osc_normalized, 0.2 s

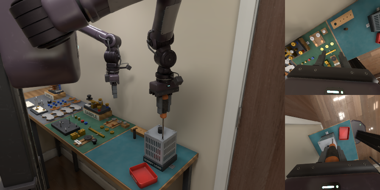R 440 -33 296, 0 0 -100, -97 -23 0, 29. L 316 341 247, 0 0 -100, -9 -100 0, 44. Base. Camera 116 -721 647, 30 88 -36, 94 -33 -1

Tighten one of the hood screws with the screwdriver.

[-0.001, 0.001, -0.009, 0.002, -0.012, -0.577, 1.00, 0.000, 0.000, 0.000, 0.000, 0.000, 0.000, 0.20, 0.000, 0.000, 0.000]
